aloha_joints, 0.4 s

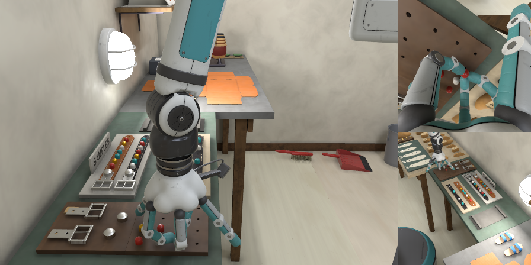R joints -49 68 94 0 17 -43, 391 380 11, 1 0 -100, -3 100 0, 9, tips 0 -12 132, 102 -33 139, 8 11 132, -7 10 132, -104 -33 137. Torso joints 867. Base. Camera 134 798 437, 41 -82 -40, -90 -44 -1
[-0.854, 1.191, 1.649, -0.004, 0.293, -0.745, 0.06, 0.000, -0.012, 0.132, 0.102, -0.033, 0.139, 0.008, 0.011, 0.132, -0.007, 0.010, 0.132, -0.104, -0.033, 0.137, 0.867, 0.000, 0.000, 0.000]

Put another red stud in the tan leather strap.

[-0.789, 1.112, 1.730, -0.005, 0.292, -0.668, 0.00, 0.000, -0.008, 0.128, 0.100, -0.033, 0.140, 0.005, 0.008, 0.129, -0.005, 0.006, 0.129, -0.097, -0.031, 0.141, 0.867, 0.000, 0.000, 0.000]
